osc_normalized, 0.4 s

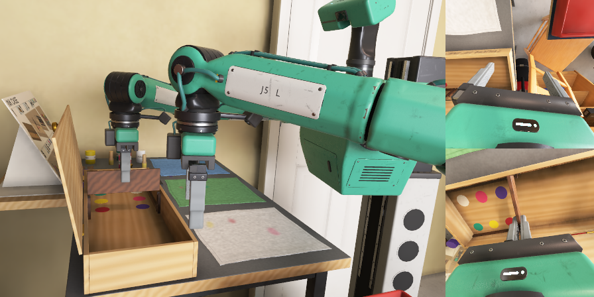R 670 103 108, 0 0 -100, -22 98 0, 5. L 526 399 150, 0 0 -100, 0 100 0, 110. Base. Camera 566 925 351, -15 -97 -20, -99 14 6

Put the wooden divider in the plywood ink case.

[0.000, -0.003, -0.061, 0.000, 0.000, 0.000, 1.00, 0.000, 0.000, 0.000, 0.000, 0.000, 0.000, -1.00, 0.000, 0.000, 0.000]
